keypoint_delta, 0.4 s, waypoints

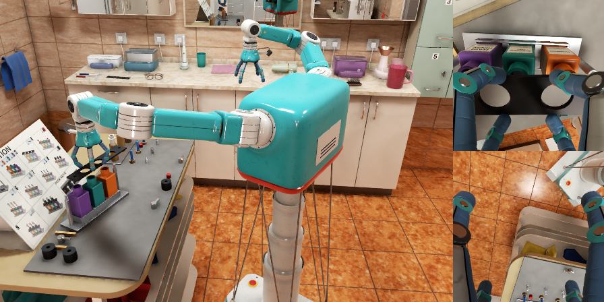R 105 548 1760, 0 100 0, -59 0 -81, 126, tips 0 -73 123, 72 0 123, 0 72 123, -72 0 123. L -455 672 1187, 1 100 -1, -34 1 94, 60, tips 0 37 122, 38 0 123, 0 -37 123, -36 0 123. Base. Camera 868, 0 47 88, 100 0 0

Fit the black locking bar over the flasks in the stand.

L478522462506500484491499511t500477492i466500486m500534486r533500486 B500500500
